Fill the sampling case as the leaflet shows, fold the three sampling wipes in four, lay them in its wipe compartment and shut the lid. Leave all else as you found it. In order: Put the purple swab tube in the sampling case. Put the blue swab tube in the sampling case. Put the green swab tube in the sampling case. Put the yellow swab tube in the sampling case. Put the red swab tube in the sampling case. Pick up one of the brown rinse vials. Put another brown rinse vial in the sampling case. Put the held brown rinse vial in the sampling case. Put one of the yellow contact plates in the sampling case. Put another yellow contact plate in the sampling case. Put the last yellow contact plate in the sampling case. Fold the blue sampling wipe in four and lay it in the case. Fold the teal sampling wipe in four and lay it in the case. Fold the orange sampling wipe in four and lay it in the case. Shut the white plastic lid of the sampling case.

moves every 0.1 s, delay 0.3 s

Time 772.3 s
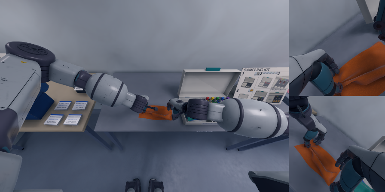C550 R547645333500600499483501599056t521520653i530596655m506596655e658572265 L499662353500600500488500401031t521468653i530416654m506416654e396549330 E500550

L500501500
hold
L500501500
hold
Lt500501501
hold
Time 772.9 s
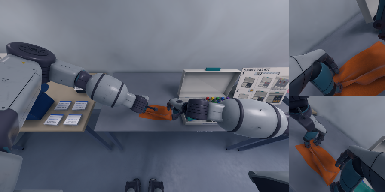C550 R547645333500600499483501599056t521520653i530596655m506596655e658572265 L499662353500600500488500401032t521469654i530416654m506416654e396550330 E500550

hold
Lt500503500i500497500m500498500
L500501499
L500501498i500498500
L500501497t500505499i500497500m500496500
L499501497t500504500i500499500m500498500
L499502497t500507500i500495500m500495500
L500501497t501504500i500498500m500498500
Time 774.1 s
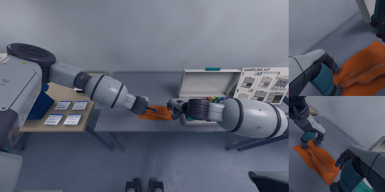C550 R547645333500600499483501599056t521520653i530596655m506596655e658572265 L499663351500600500488500401046t521476653i530410654m506409654e396550330 E500550

L500502497t500508500i500495500m500495500
L500501497t500505500i500498500m500498500
L499501497t501507500i500495500m500495500
L499501497t501504500i500497500m500498500
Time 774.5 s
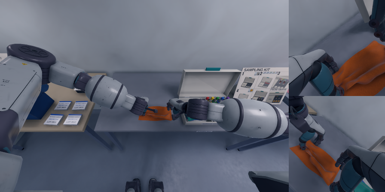C550 R547645333500600499483501599056t521520653i530596655m506596655e658572265 L499663350500600500488500401056t521482653i530405655m506405654e395551330 E500550

L500501497t501506500i500494500m500495500
L500501497t500507500i500494500m500494500
Lm500495500
hold
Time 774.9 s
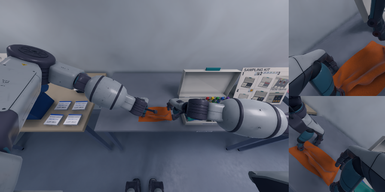C550 R547645333500600499483501599056t521520653i530596655m506596655e658572265 L499663348500600500488500401066t522488653i530401655m506401654e395551330 E500550

L500502501
Lt500500501
L500501500t500499500
Lt500498500
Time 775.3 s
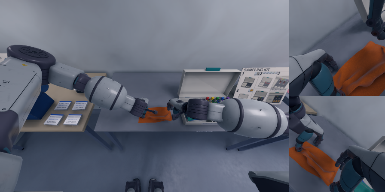C550 R547645333500600499483501599056t521520653i530596655m506596655e658572265 L499663348500600500488500401077t521493653i530396655m506396654e395552330 E500550

Lt500497500
hold
L500500500500500500500t501496500
L500499500
L500498501501500500500t500496500
L500494500501499499500
L500491498501498499500t500497500i500503500m500502500
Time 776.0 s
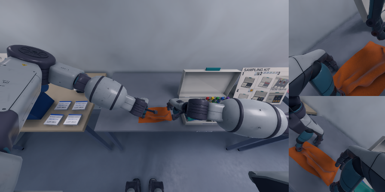C550 R547645333500600499483501599056t521520653i530596655m506596655e658572265 L499663348500600499488499401074t522490653i530396655m506396654e395551330 E500550

L499491495500496500500t500495500i500506500m500506500
L498492493499495500500t500492500i500509500m500509500
L498495492499494500500t500489500i500511500m500511500
L497498492499494501500t500489500i500511500m500511500e503500502
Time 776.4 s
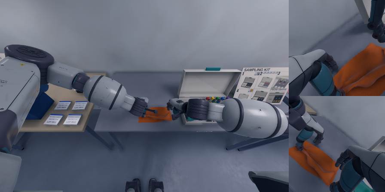C550 R547645333500600499483501599056t521520653i530596655m506596655e658572265 L499660347501600501490501401069t522487653i530397655m506397654e394551329 E500550

L498500494499496501500t500490500i500511500m500511500
L500500497500498500500t500491500i500510500m500510500
Lt499492500i500505500m500505500
Lt499498500i500504500m500504500
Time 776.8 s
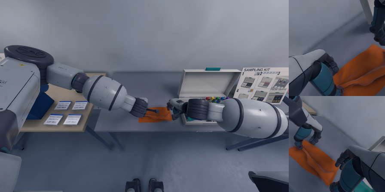C550 R547645333500600499483501599056t521520653i530596655m506596655e658572265 L498658344500600499498499400045t522475653i530410655m506410655e394551329 E500550

Lt500497500
Li500503499
Lt500501500i500501500
Lt500499500i500499500m500499500
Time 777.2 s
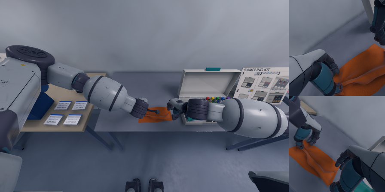C550 R547645333500600499483501599056t521520653i530596655m506596655e658572265 L498658343500600499499499400029t521467653i530418655m506418655e395551329 E500550

Li500499501m501500500
Lm501500500
Lm500501500
Lm499500500
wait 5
L499501500
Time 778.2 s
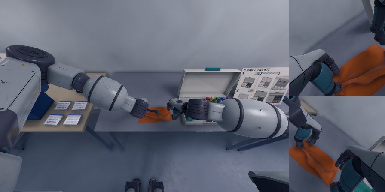C550 R547645333500600499483501599056t521520653i530596655m506596655e658572265 L498658343500600499499499400027t521466653i530418655m505418655e395551329 E500550

L499503500
L500506499499500500500
L500508499
L500506500
L500504500
L500502499500499500500
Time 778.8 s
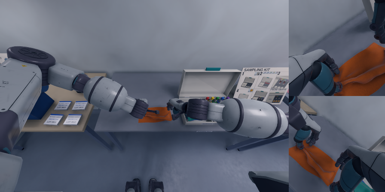C550 R547645333500600499483501599056t521520653i530596655m506596655e658572265 L497660343500600499499499400027t521466653i530418655m505418655e395553329 E500550

L500501499
hold
hold
L500501500
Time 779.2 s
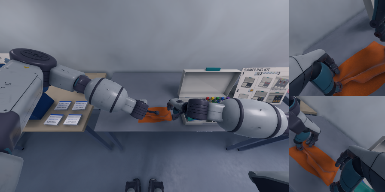C550 R547645333500600499483501599056t521520653i530596655m506596655e658572265 L497661343500600498500498400027t521466653i530418655m505418655e395554329 E500550

L500502500
L500503500
L500503500
L500502500
L500502500
L500503500
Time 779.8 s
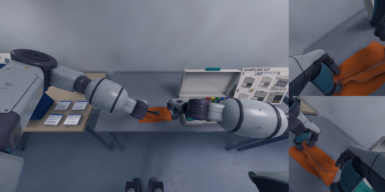C550 R547645333500600499483501599056t521520653i530596655m506596655e658572265 L497662343500600498500498400027t521466653i530418655m505418655e395555329 E500550

hold
Li500499499
hold
Lm501500500
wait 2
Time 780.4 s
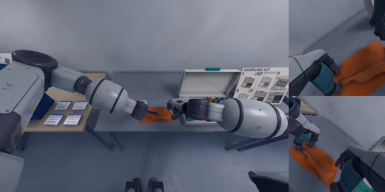C550 R547645333500600499483501599056t521520653i530596655m506596655e658572265 L498663343500600499500499400027t521466653i530419654m505418654e395555329 E500550

hold
Lt500498500
Lt501494499i500502500m500502500
Lt501491498i500504499m500503499
hold
Lt500497500i500502500
Li500500501
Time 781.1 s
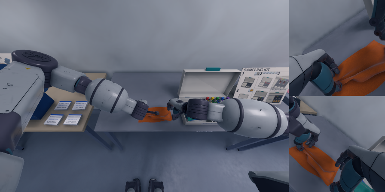C550 R547645333500600499483501599056t521520653i530596655m506596655e658572265 L497663343500600498500498400021t522461652i530419654m506420654e395555329 E500550

Lt500502501i500499501m499500501
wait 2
L500502499499500500500t499503500i500498500m500499500
L500502498t499504501i500498501
L499502498t499509501i500495501m500495501
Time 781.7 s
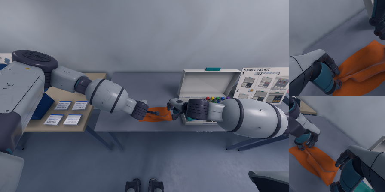C550 R547645333500600499483501599056t521520653i530596655m506596655e658572265 L498663343500600499500499400017t522459652i530421654m505421654e395555329 E500550

L499502497t500506501i500498501m500497501
L500502497499500501500t500509500i500494500m500495500
L500502497t500504500i500497500m500498500
L500503497t500506500i500494500m500495500
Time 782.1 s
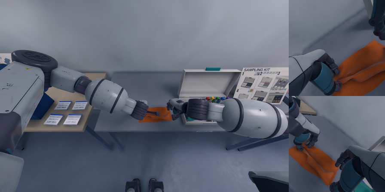C550 R547645333500600499483501599056t521520653i530596655m506596655e658572265 L497663342501600498500498400026t521465653i530419654m506418654e395556329 E500550

L500502497t500501500
L499502496t500504500i501492500m501492500
L499502497t500502500i501495500m501495500
L500502497t500505500i501492500m501492500
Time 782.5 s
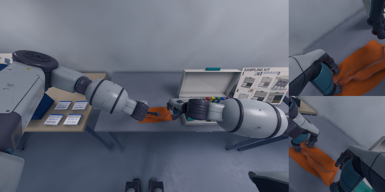C550 R547645333500600499483501599056t521520653i530596655m506596655e658572265 L497663341500600498500498400036t521471653i530414654m506414654e395556329 E500550

L500502497t500503501i500494501
L500502497t500505501i500491501m500492501
L500502498t500507500i500489500m499490500
Lt500508500i500488500m499489500
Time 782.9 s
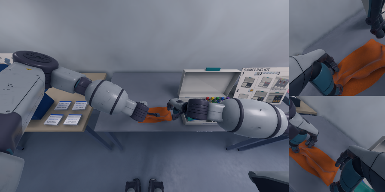C550 R547645333500600499483501599056t521520653i530596655m506596655e658572265 L497663340500600498500498400047t521474653i530407654m507407654e395556329 E500550

Li500490500m499491500
Li499495500
Lt501502500
Lt501495499i500501500
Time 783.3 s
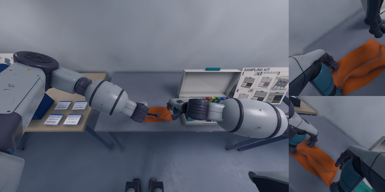C550 R547645333500600499483501599056t521520653i530596655m506596655e658572265 L498663339500600498500498400065t521482653i530396654m506396654e395556329 E500550

Lt501488499i500507500m500503500
Lt501480497i500513500m500506500
Lt501476496i500517499m500509500
Lt501485497i500511499
L499502499t501490498i500509499m500508499
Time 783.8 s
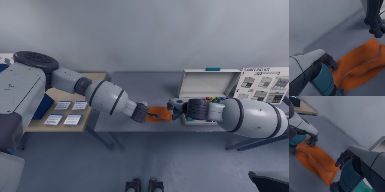C550 R547645333500600499483501599056t521520653i530596655m506596655e658572265 L498663339500600498500498400059t522476653i530397654m506396654e395556329 E500550

Lt500498501m500506500
Lt499503502i500501500m500504500
Lt499505502
Lt499503501i500500501m500502500
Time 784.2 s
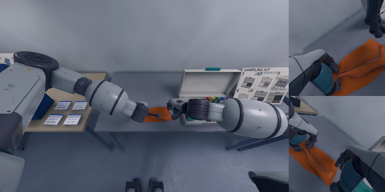C550 R547645333500600499483501599056t521520653i530596655m506596655e658572265 L497663339500600498500498400027t523456649i530411653m506406653e395557329 E500550

Rt500504500i500498500m500498500 L500501500t499504501i500499501m500501501
R500500500500499500500t500506500i500494500m500495500 L500497500i500498501
R499500500500497500500m500495500 L500492500500501500500t500503501
R498498500500495500500t501508499i500496499m500498499 L500483501501502499500t500502501
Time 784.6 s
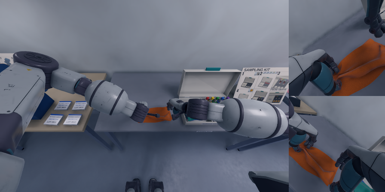C550 R547645333500600499483501599056t521520653i530596655m506596655e658572265 L497663339500600498500498400029t522460651i530413654m506409653e395556329 E500550

R497498500500492500500t500501500i500499500m500499500 L500475501501504499500t500502501e493480499
R496498500500490500500m500499500 L501475503501509500500t500504501e493475499
R495498499500488501500 L503479505501513500500t500507500i500499500e491476497
R494497500500486501500 L504486506500516500500t500509500
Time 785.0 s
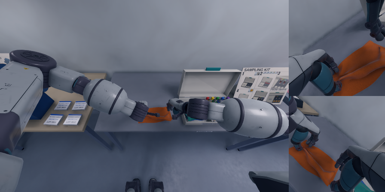C550 R546645333500600500477500597043t522528653i530590654m506592654e659571264 L497657339500600498498498400033t521463653i530411654m506409654e393552328 E500550

R494497501500485500500 L505491507500517500500t500508500
R494499500500485500500 L505495507500517499500
R494499500500485501500 L504496507500517499500e492484495
R493499500500485501500 L504496507500517500500
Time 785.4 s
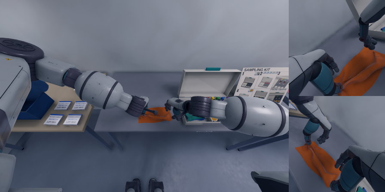C550 R544643333500600500459500591044t521526653i530590655m506591655e660568264 L499649341500600500477500403041t521471653i530410655m506409654e389543327 E500550

R494499500500486501500 L505497506499517500500
R494501500500486500500 L505499506499517499500
R493500501500485500500 L505498507500517499500
R492501501499485500500 L505497507500517499500e498490498
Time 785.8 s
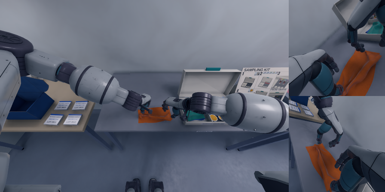C550 R541643333500600500439500579044t521526653i530590655m506591655e660566265 L501648344499600500453500412044t521474653i530410655m506409654e387536326 E500550

R492501501499485501500 L506498507500516499500e497494498
R492501501500485501500 L506499506499516499500e502491501
R492501500500486500500e496495512 L507499506499517500500e511482504
R491502500499486500500 L508500506500517500500e521472507
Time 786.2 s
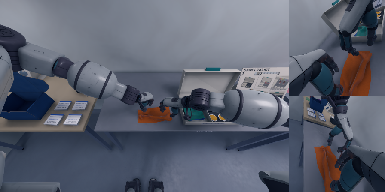C550 R538643333500600500423500563044t521526653i530590655m506591655e659565268 L504647347500600500432500427044t521474653i530410655m506409654e386532325 E500550

R490501502500485500500 L509498507500517499500e527467508
R489504500499485500500 L510501506499517500500
R488504500499485500500 L511502506499517500500
R486502502500485501500 L512501507500517500500
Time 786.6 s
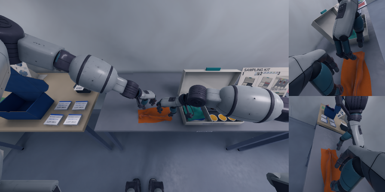C550 R534644334500600500411500545044t521526653i530590655m506591655e656564275 L507646350500600500416500446044t521474653i530410655m506409654e394521328 E500550

R485503502500486501500 L512502505500516500500
R488503500500489500500 L510502504500512500500
R491502500500493500500 L507501503500509500500
R493502500500494500500 L507501503500507499500
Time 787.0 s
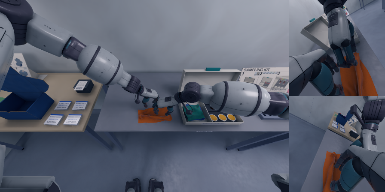C550 R528645334499600500403499523044t521526653i530590655m506591655e651565282 L512647352500600500405500470044t521474653i530410655m506409654e411509332 E500550

R493502500500494500500 L507501502500507499500e516496503
R492502500499494500500 L506503502499509500500e515499503
R491502501499493500500 L508503503499511501500e515501503
R492502502500493500500 L508502504500510501500e514502503
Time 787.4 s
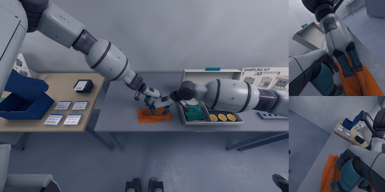C550 R524646334499600500401499511044t521526653i530590655m506591655e648566286 L515647354501600500401501484044t521474653i530410655m506409654e421505333 E500550

R495503500500495500500 L506503502500507500500
R497501499 L503501501500504500500
hold
L500500500
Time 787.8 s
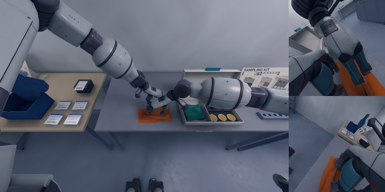C550 R521648335499600500400499501044t521526653i530590655m506591655e645568290 L518649355500600499400500498044t521474653i530410655m506409654e426506335 E500550

hold
hold
hold
R500502500500499500500 L500501500500499500500
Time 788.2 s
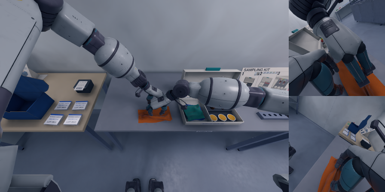C550 R520647334499600500400499500044t521526653i530590655m506591655e645568291 L519649355500600499400500500044t521474653i530410655m506409654e427506335 E500550

R500504500500498500500 L500503499500498500500
R499507499500496500500 L500507498500497500500
R498509499500495499500 L499509499501495500500
R498513498500494499500 L499512499501493500500
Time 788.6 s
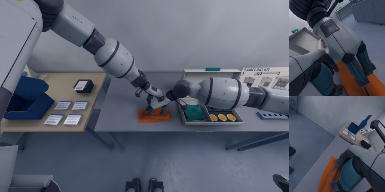C550 R520648334499600500400499499044t521526653i530590655m506591655e645568291 L519649355500600499400500499044t521474653i530410655m506409654e427506335 E500550

R498514498500493500500 L499514498500493499500
R498516498500494500500e494505506 L499516498500494499500
R498515500500496500500 L500514500
R499513500 L500512500501499500500
